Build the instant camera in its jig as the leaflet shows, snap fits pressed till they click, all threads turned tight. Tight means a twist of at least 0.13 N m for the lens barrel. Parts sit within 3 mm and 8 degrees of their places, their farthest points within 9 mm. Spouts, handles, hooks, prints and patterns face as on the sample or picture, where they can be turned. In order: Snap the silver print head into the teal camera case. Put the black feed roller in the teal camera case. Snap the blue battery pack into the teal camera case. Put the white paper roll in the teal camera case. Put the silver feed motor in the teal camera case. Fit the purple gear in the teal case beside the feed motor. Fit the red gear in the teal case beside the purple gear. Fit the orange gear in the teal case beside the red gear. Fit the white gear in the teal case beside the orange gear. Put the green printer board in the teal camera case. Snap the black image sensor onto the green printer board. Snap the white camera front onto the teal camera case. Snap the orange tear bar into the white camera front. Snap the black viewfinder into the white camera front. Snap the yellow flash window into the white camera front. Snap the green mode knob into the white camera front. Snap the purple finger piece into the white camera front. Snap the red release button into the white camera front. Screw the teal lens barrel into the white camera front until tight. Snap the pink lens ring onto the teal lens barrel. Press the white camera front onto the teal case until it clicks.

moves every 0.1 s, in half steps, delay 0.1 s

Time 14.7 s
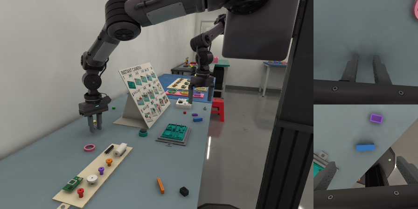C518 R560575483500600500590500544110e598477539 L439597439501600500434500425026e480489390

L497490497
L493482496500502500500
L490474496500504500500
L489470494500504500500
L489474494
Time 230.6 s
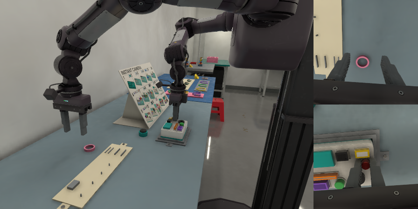C518 R527588455500600501530500596014e541485519 L437577394500600500405500530055e495475358

hold
hold
hold
hold
hold
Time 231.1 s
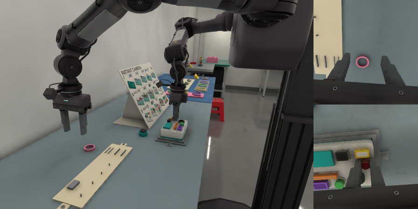C518 R527588455499600501530499595014e541485519 L437577394500600500405500530055e495474358

hold
R503500501
R503502501500500500510
R503502501500500500506
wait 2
R503498501
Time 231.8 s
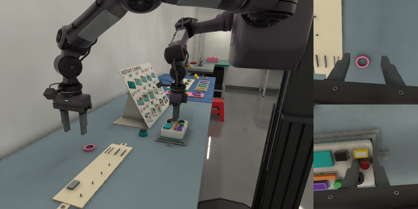C518 R527588455500600501530499595024e541485519 L437577394500600500405500530055e495474358

R503486501
R500472500498498501500
R491462496500484500500
R481458491500470500526
R468468484500452500500e484466481
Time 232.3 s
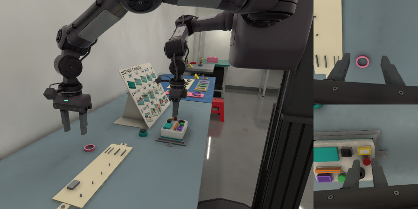C518 R525582454499600501522500598020e541482519 L437577394500600500405500530055e495474358

R459484482500438500500e480472470 Le499504510
R456496480500434500500e478480467
R457502481500434500500
R457504481500434500500
R456502480500432500500
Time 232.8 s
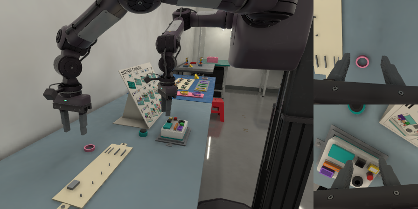C518 R512579448500600500458500591046e535475509 L437577394500600500405500530055e495474358

R457502481500432500500
R457504481498432501500
R457504481498434501500
R457504481500434500500
R457506481500432500500
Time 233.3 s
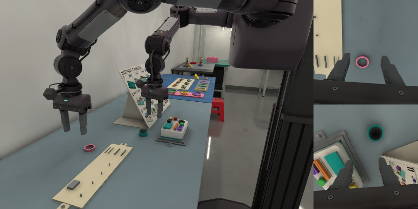C518 R501580443500600500415500553046e531472500 L437577394500600500405500530055e495474358

R459510482500434500500
R464522482498446501500
R469530486498458501500
R483528494500476500500
R495520499
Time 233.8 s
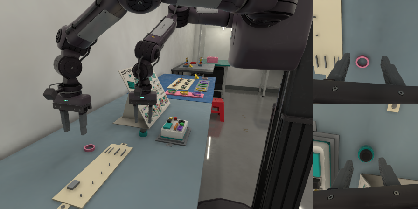C518 R490587439501600500400501504046e528473486 L437577394500600500405500530055e495474358

R503510501
hold
hold
hold
R505510504
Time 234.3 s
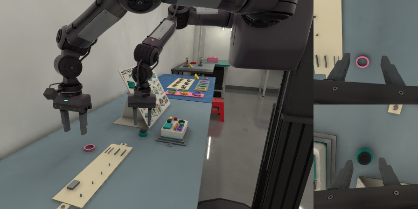C518 R490588438501600500400501504046e528474486 L437577394500600500405500530055e495474358

R507520505
R507528505
R505528504
R504524502e502526496
R501514502e502524499
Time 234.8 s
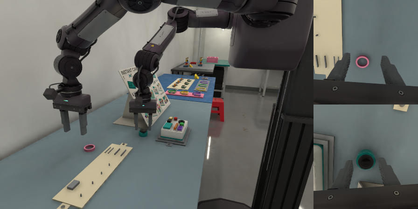C518 R491595439501600500400501504046e528478485 L437577394500600500405500530055e495474358

R502506503e504514502
hold
hold
R504498500501500502460
R503498501501500502460
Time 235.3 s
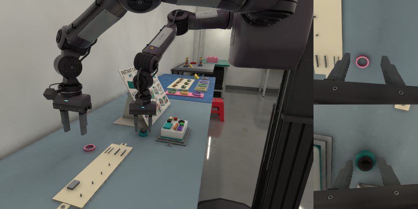C518 R491596439500600500400500504046e528481486 L437577394500600500405500530055e495474358

R503498501500500500460
hold
hold
R503498501500500500468
R503496501
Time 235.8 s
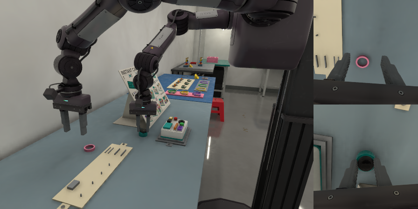C518 R491596439500600500400500504028e528481486 L437577394500600500405500530055e495474358

R503486501
R504472502498498501500
R508456502498492501500
R516442504500484500500
R527440507502476499500
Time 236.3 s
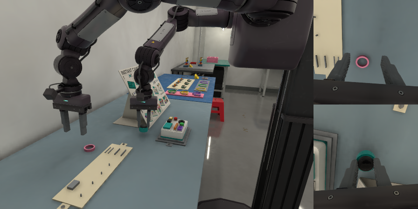C518 R492589439500600500400500500027e528477488 L437577394500600500405500530055e495474358

R537446508500472500500
R548456511500468500500
R559464514500466500500
R569474515499464498500
R572482516499464498500
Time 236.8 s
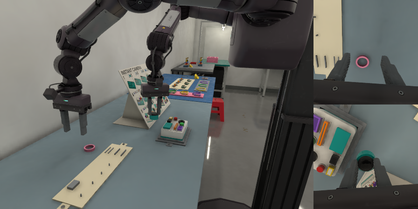C518 R506576443500600500406500467027e532462497 L437577394500600500405500530055e495474358

R575490517500466500500
R575494517500466500500
R575494517502464499500
R575496517502466499500
R564504514500476500500
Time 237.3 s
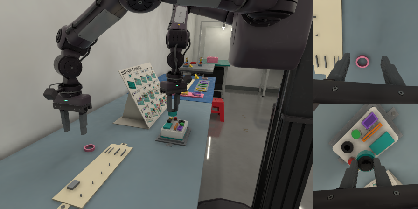C518 R524574446500600500420500440027e534457502 L437577394500600500405500530055e495474358

R550516510500484500500
R532520507
R514518504
R505510501
hold
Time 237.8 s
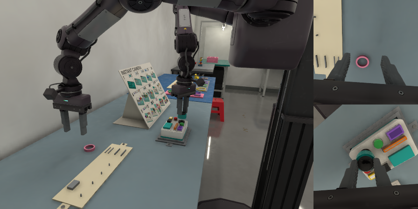C518 R533578448500600500426500432027e534459503 L437577394500600500405500530055e495474358

hold
R504506500
R503512498
R503512498
R503508501
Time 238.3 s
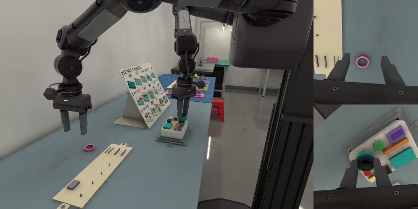C518 R533580448500600500426500432027e534460503 L437577394500600500405500530055e495474358

R501506502
R499506503
R500508504
R500508504
R501506502
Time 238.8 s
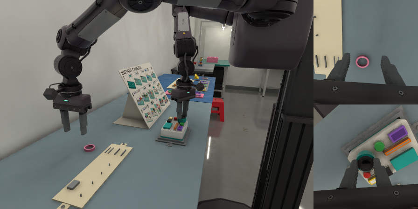C518 R533583448500600500426500432027e533462502 L437577394500600500405500530055e495474358

R501504502
R503504501
R503506501
hold
hold
R502506499500544500500
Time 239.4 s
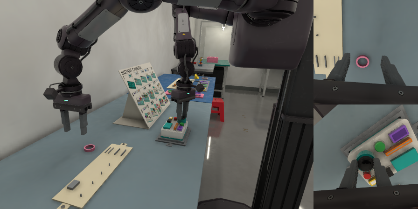C518 R533583448500600500426500432027e533463502 L437577394500600500405500530055e495474358

R502506499500588500500
R503506501500604500500e504532523
R503506501498606501500
R501506502498606501500
R501506502500606500500
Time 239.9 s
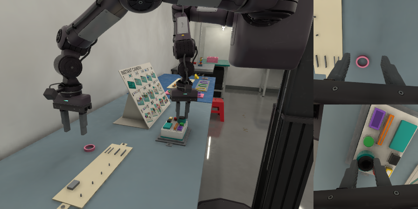C518 R533583448500600500400500498027e534469507 L437577394500600500405500530055e495474358

R501506502500606500500
R501506502500606500500e506530515
R503506501501606502500
R503506501501606502500
R501506502498606501500
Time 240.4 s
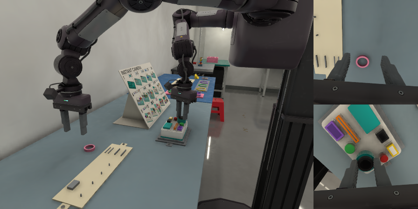C518 R533583448500600501444499583027e536477512 L437577394500600500405500530055e495474358

R501504502499606503500
R501504502501606502500e507528508
R501504502500606500500
R501504502500606500500
R501504502500606500500e503510505
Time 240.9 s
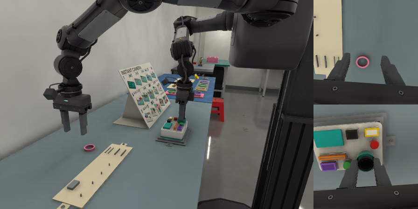C518 R533584448499600500539500592027e539485515 L437577394500600500405500530055e495474358

R502504503500606500500e499498498
R504504502500606500500
R504504502500608500500e501502502
R504504502498606501500e500498500
R504504502500604500500e502506503
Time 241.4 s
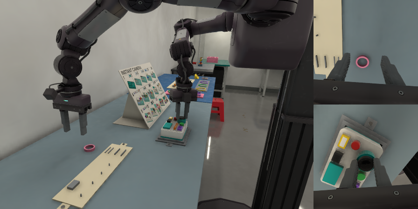C518 R533584448500600500600500508027e539486515 L437577394500600500405500530055e495474358

R503504501500606500500e500502500
R501504502500606500500e501504502
R503504501500606500500e498498497
R503504501500606500500e500502500
R503504501500598500500
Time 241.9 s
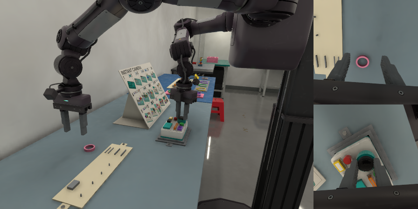C518 R533584448500600500561500421027e539487515 L437577394500600500405500530055e495474358

R503502501498562501500
R503502501501524502500
hold
R503502501500500500500
hold
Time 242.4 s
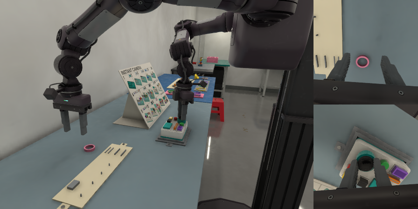C518 R533584448500600500527500404027e540489516 L437577394500600500405500530055e495474358

hold
R503500501
R503498501500500500510
R503498501500500500509
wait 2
R503498501500498500500
R503498501500484500500
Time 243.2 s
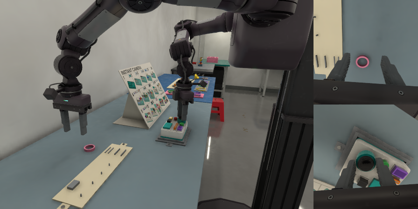C518 R533584448500600500527500404036e540489516 L437577394500600500405500530055e495474358

R503498501501466502500e494486494
R503500501501436502500
R500500500500410500500
R501500502500400500500e492474491
R501498502500398500500
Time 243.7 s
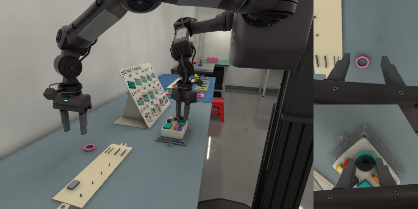C518 R533584448499600501568501426036e539485515 L437577394500600500405500530055e495474358

R503498501500396500500
R504498500500396500500e492472491
R503498501500396500500
R503498501502396499500
R503500501502398499500e491470484
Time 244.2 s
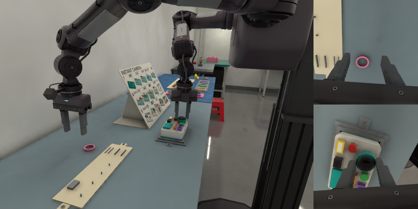C518 R533583448500600500597500526036e536476511 L437577394500600500405500530055e495474358

R501500502500398500500 Le499504510
R503500501498396501500e493470481
R503500501500396500500
R501498502500396500500
R503498501500398500500
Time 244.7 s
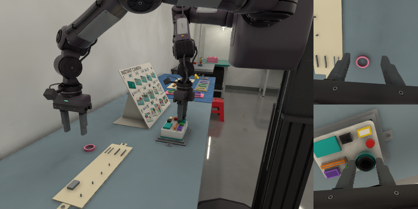C518 R533584448500600501532500595036e534468506 L437577394500600500405500530055e495474358

R503498501500398500500e495468475
R503500501500398500500e497480488
R503498501500396500500e500492496
R503498501500396500500e500500500
R501500502500396500500e500498500
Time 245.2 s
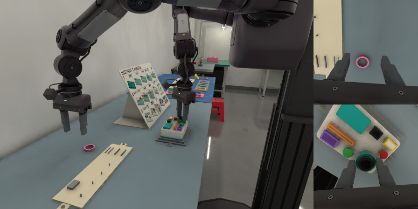C518 R533583448500600501438499579036e533463502 L437577394500600500405500530055e495474358

R501500502500398500500e500502500
R503498501500398500500e501498502
R503498501500396500500e501502502
R503500501500396500500e500500500
R503500501500398500500e500506504
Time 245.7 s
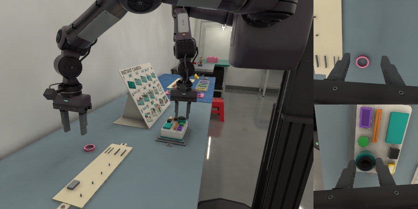C518 R533583448500600501400500502036e533463502 L437577394500600500405500530055e495474358

R503500501500396500500
R503498501500402500500
R501498502500424500500
R501500502500452500500
R503500501500478500500
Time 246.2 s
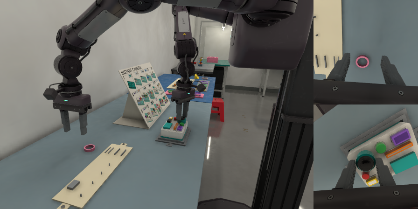C518 R533584448499600500439500420036e533459499 L437577394500600500405500530055e495474358

R504500502500494500500
hold
R503498501500500500464
hold
hold
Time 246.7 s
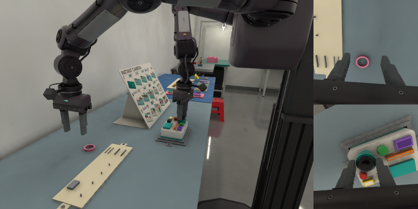C518 R533584448500600500444500417036e533459499 L437577394500600500405500530055e495474358

hold
R501500502500504500500
R501502502500516500500
R501502502500534500500
R501504502500564500500
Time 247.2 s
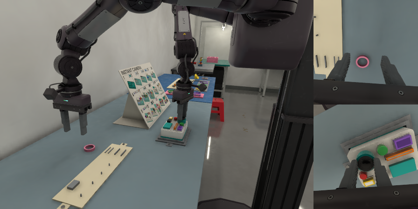C518 R533584448500600500440500420028e533460499 L437577394500600500405500530055e495474358

R503504501500590500500
R501502502498600501500
R501502502498602501500
R503502501500604500500
R503502501501604502500
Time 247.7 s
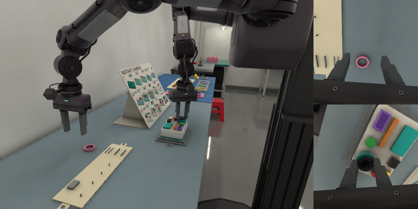C518 R533584448500600500401500486028e534467506 L437577394500600500405500530055e495474358

R503502501500604500500
R501502502498604501500
R503502501499602503500
R503502501500602500500
R501502502500604500500e507526512
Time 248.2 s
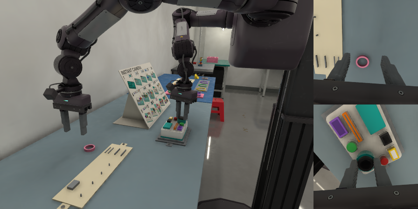C518 R533584448500600500440499580028e536478512 L437577394500600500405500530055e495474358

R503502501500604500500
R503502501501604502500
R503502501501604502500
R501502502500602500500
R501502502500602500500e508522509
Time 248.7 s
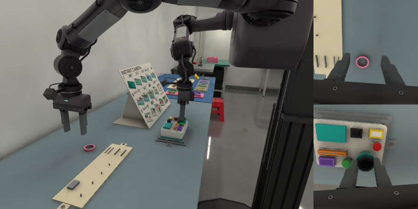C518 R533584448500600500524500597028e538484514 L437577394500600500405500530055e495474358

R503502501500604500500e505516504
R503502501500604500500e499500498
R503502501500604500500
R503500501500602500500e500500500
R501500502498602501500e500494500
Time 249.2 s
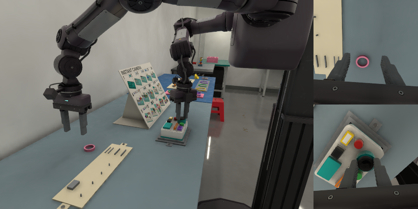C518 R533584448500600500594500535028e539487516 L437577394500600500405500530055e495474358

R501500502500602500500
R503500501500602500500e500500500
R503500501499602503500e499496498
R503500501500602500500e501502502
R503500501500602500500e500502500
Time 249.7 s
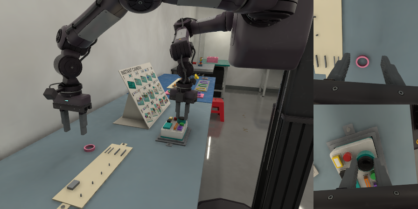C518 R533584448500600500582501442028e539486515 L437577394500600500405500530055e495474358

R503500501500602500500e501502502
R503500501498594501500
R501500502501560502500
hold
hold
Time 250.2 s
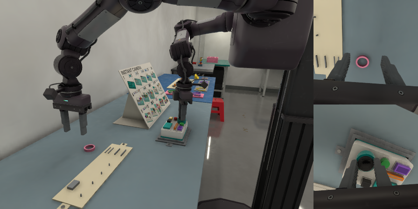C518 R533584448500600500512500401028e540489516 L437577394500600500405500530055e495474358

hold
hold
R503498501500500500510
R503498501500500500508
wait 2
R503498501501498502500
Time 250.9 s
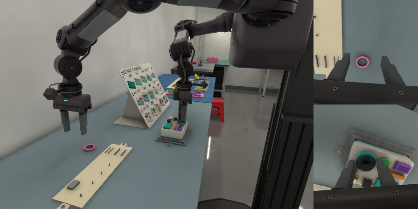C518 R533584448500600500510500401036e540489516 L437577394500600500405500530055e495474358

R503498501501484502500
R503500501500466500500
R503500501500440500500
R500498500500420500500e493478495
R500498500500410500500
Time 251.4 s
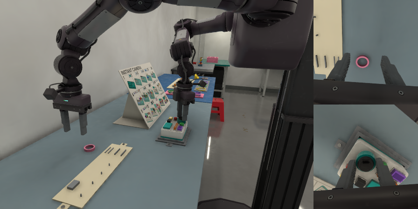C518 R533584448499600500544501410036e539487516 L437577394500600500405500530055e495474358

R503498501500408500500
R503498501500408500500e492474491
R503500501500408500500
R503500501500408500500
R503498501500408500500e492472491
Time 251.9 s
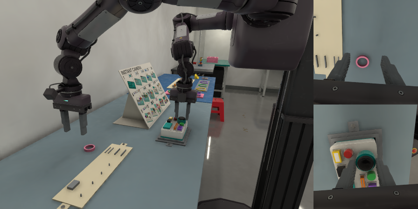C518 R533584448500600500597500476036e537481513 L437577394500600500405500530055e495474358

R503498501500406500500
R503498501500406500500
R501500502501408502500
R503500501501408502500e493472483
R503498501500408500500
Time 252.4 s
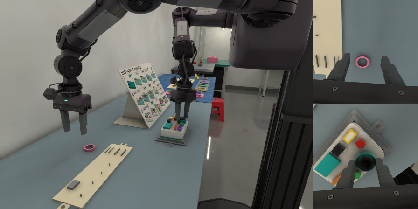C518 R533584448499600500580500561036e535474510 L437577394500600500405500530055e495474358

R501498502500412500500
R501500502500432500500
R503500501500456500500
R504500502500478500500
hold
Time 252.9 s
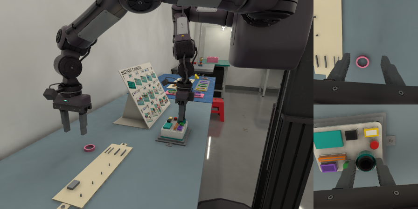C518 R533584448500600500528500596036e534468506 L437577394500600500405500530055e495474358

hold
R502498499500500500464
Re499496494
hold
hold
hold
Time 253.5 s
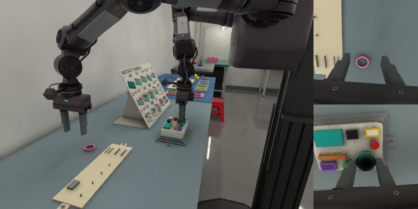C518 R533584448500600500527500596036e534467505 L437577394500600500405500530055e495475358

hold
R501500502500504500500
R501500502500516500500
R501500502500534500500
R503500501500562500500
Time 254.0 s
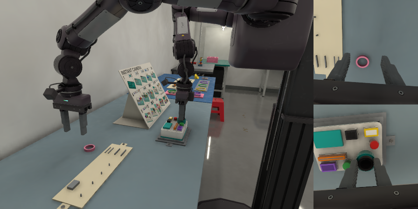C518 R533584448500600500536500593028e534469506 L437577394500600500405500530055e495474358

R503500501499586503500e506524518
R503500501498596501500
R501500502500596500500
R503500501500596500500e506528515
R503500501498598501500
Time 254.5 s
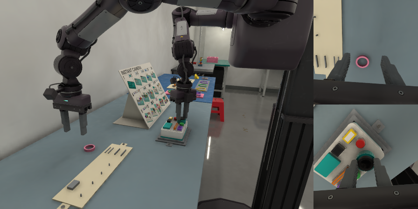C518 R533584448500600501589500545028e535475510 L437577394500600500405500530055e495474358

R503500501498598501500
R503500501498598501500e510526513
R503500501500598500500
R501500502501598502500
R501500502501600502500e507520512
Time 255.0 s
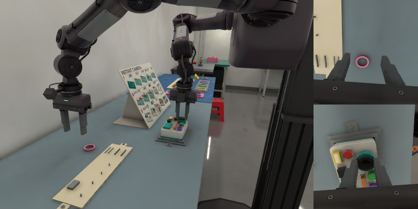C518 R533584448500600500590500455028e537482514 L437577394500600500405500530055e495474358

R501500502498600501500
R501500502498602501500
R501500502500596500500
R499500503500562500500
hold
